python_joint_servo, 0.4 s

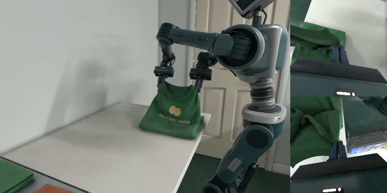R joints 74 15 -88 124 -108 57 7, 245 130 1010, -13 63 -76, -98 -20 0, 5. L joints 104 11 -119 83 -81 106 -13, 461 162 1014, -13 64 -76, 98 20 0, 5. Torso joints 447. Base. Camera -149 1081 1226, 60 -76 -24, -79 -61 -1
right.servo_j([1.291, 0.270, -1.532, 2.163, -1.894, 0.993, 0.121])
right.gripper.move(0.005)
left.servo_j([1.814, 0.192, -2.082, 1.445, -1.415, 1.850, -0.232])
left.gripper.move(0.005)
torso.move(0.447)
base.move(0.000, 0.000, 0.000)

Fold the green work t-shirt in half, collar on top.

right.servo_j([1.387, 0.123, -1.485, 2.109, -1.818, 1.107, 0.212])
right.gripper.move(0.000)
left.servo_j([1.910, 0.329, -2.062, 1.601, -1.381, 1.817, -0.220])
left.gripper.move(0.007)
